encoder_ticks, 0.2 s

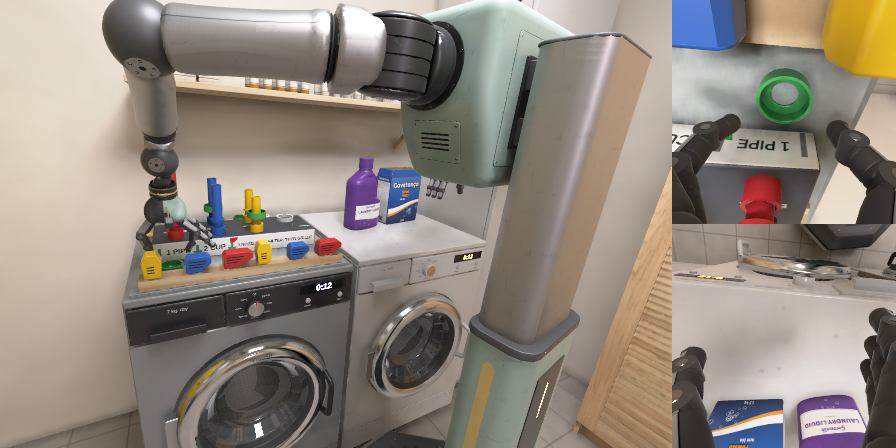R joints -25 111 19 142 -71 5 61, 325 -350 211, 0 -1 -100, 0 100 -1, 126, tips 0 -75 145, 23 74 147, 0 74 147, -23 74 147. L joints 95 63 -122 82 -53 4 11, 559 486 73, 16 -3 -99, 17 99 0, 70, tips 0 45 145, 23 -103 129, 0 -43 147, -23 -102 129. Torso joints 841. Base. Camera -304 613 409, 75 -58 -30, -59 -80 6
1764,3307,2260,3667,1243,2107,2742,126,0,-75,145,23,74,147,0,74,147,-23,74,147,3128,2763,660,2980,1443,2098,2173,70,0,45,145,23,-103,129,0,-43,147,-23,-102,129,841,0,0,2048

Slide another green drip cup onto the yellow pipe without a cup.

1765,3305,2259,3668,1241,2107,2742,126,0,-75,145,23,74,147,0,74,147,-23,74,147,3108,2758,659,2971,1464,2091,2169,71,0,45,145,23,-102,130,0,-43,147,-23,-102,130,841,0,0,2048
